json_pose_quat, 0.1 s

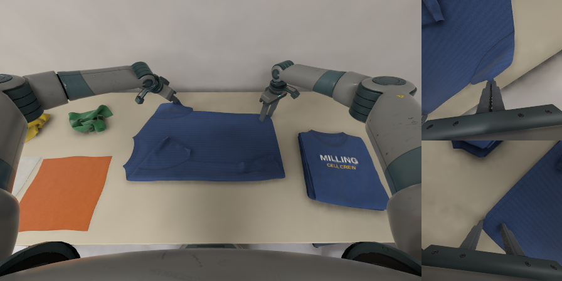R 747 -285 821, 0 0 -100, -58 82 0, 50. L 787 180 898, 47 -23 -85, 57 82 9, 3. Base. Head 0 55. Camera 130 0 1491, 57 0 -82, 0 -100 0
{"right": {"position": [0.747, -0.285, 0.821], "rotation": [0.001, -0.302, 0.953, 0.000], "gripper": 0.050}, "left": {"position": [0.787, 0.180, 0.898], "rotation": [0.272, 0.298, 0.914, -0.038], "gripper": 0.003}, "base": [0.000, 0.000, 0.000], "head": [0.001, 0.959]}

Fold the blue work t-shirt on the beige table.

{"right": {"position": [0.746, -0.284, 0.818]}, "left": {"rotation": [0.272, 0.298, 0.914, -0.037], "gripper": 0.000}}
